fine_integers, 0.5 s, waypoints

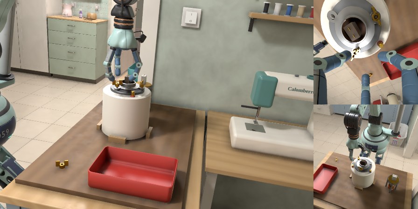R 483 14 245, 0 0 -100, 53 -85 0, 57, tips 0 -40 147, 31 17 147, -31 18 147. Base. Camera 760 -838 494, -16 92 -36, 97 21 10
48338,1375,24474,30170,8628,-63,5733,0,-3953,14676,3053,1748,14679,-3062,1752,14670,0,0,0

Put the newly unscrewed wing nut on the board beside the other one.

46684,3339,24395,30132,8760,-68,2410,0,-2094,14380,1046,583,14187,-1055,587,14178,8,-8,-1
